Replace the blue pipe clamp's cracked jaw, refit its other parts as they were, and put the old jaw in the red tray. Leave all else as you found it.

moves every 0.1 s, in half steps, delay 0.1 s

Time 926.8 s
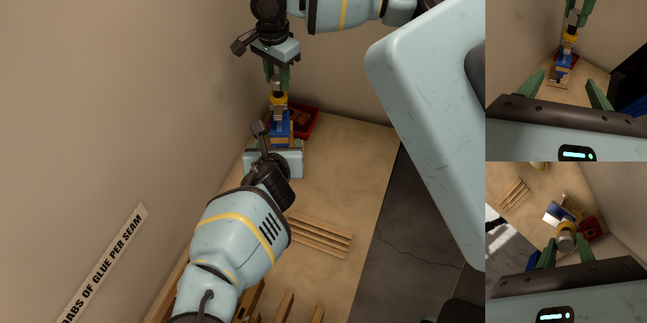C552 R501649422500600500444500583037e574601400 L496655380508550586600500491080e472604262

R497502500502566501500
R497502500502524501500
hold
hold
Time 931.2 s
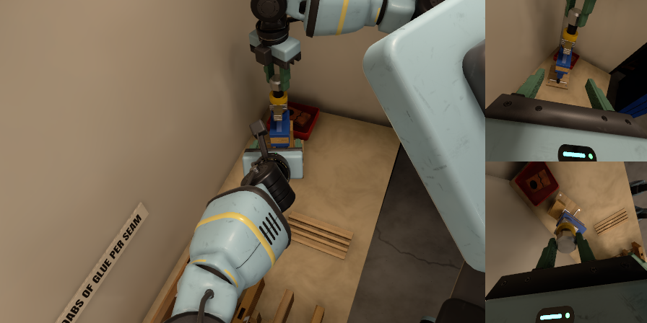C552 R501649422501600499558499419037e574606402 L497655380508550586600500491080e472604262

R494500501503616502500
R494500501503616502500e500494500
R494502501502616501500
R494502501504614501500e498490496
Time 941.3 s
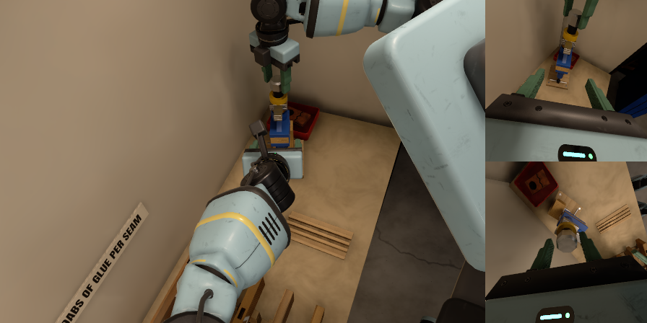C552 R501650422500600500571500429050e574606402 L496655380508550586600500491080e472604262

R500498500500422500500
R500500500500468500500
hold
hold
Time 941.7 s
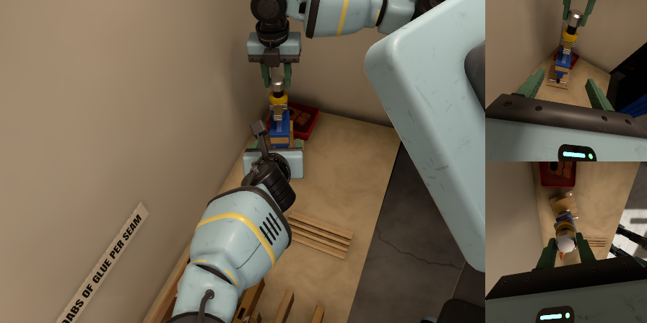C552 R501650422501600500598499478037e574607402 L497655380508550586600500491080e472604262

R496500502502532501500
R496500502502576501500e500490497
R496502502502600501500
R496502502502608501500
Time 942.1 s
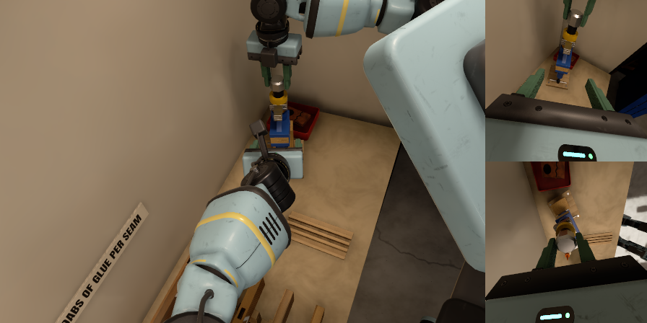C552 R501650422501600500589499454037e574606402 L497655380508550586600500491080e472604262

R496502502502608501500
R496502502502606501500e501494498
R496502502503608502500
R496502502503608502500
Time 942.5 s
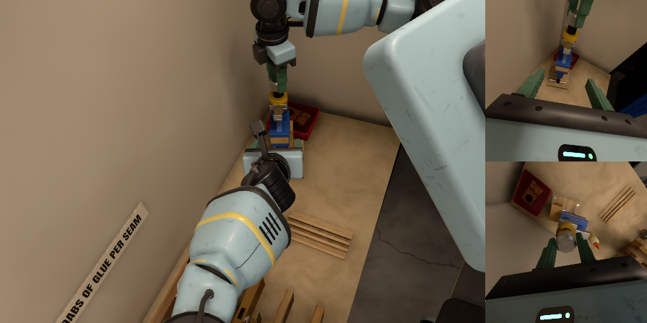C552 R501650422500600499519499402037e574605402 L497655380508550586600500491080e472604262

R496502502502608501500e504492498
R496502502503608500500
R496502502503608500500
R496502502503608500500
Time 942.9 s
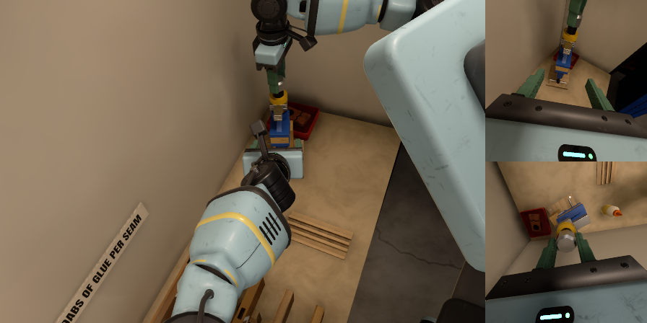C552 R501650422500600499451499413037e574604402 L497655380508550586600500491080e472604262

R496502502504608501500e502490497
R497502500504608501500
R497502500503606500500
R497502500500608500500e495494497
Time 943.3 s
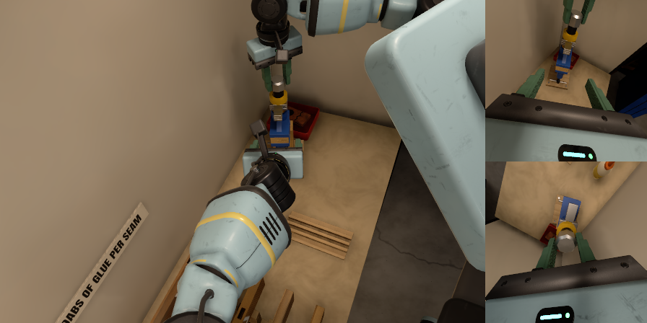C552 R501650422500600500403500474037e574603402 L497655380508550586600500491080e472604262

R497502500503608500500
R497502500503608500500
R497502500500594500500
R497502500500576500500e499490494
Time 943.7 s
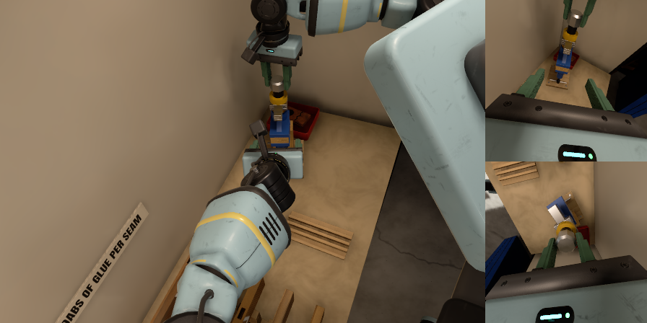C552 R501650422500600500414500551037e574602401 L497655380508550586600500491080e472604262

R497502500502566501500
R496504502502564501500
R496504502500564500500
R496504502500564500500
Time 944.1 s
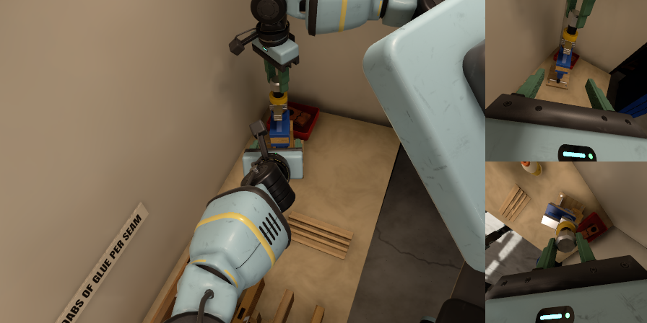C552 R501650422500600500455500590037e574601400 L497655380508550586600500491080e472604262

R496504502502548501500
hold
R500502503500510500500
hold
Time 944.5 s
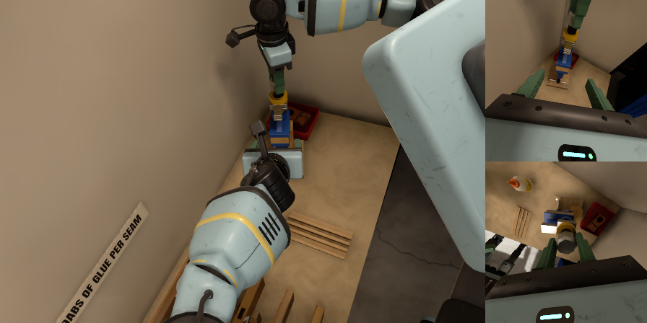C552 R500650422500600500478500598037e574601400 L496655380508550586600500491080e472604262

R500502503500506500517
hold
hold
hold
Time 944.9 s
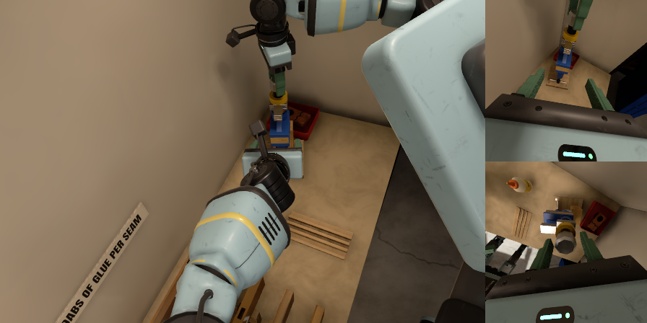C552 R501650422500600500480500598054e574601400 L496655380508550586600500491080e472604262

R501500498500500500506
R500484500
R500460500500500500510
R502440497
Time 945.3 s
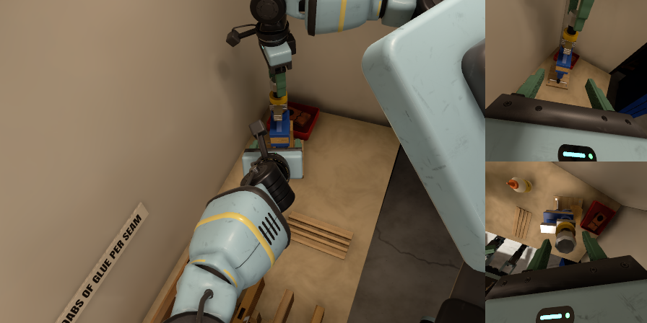C552 R501649422500600500481500598060e574600400 L496655380508550586600500491080e472604262

R508432496501498498500
R528446488501490498503e530462502
R553466476500480500500
R576482468500474500503
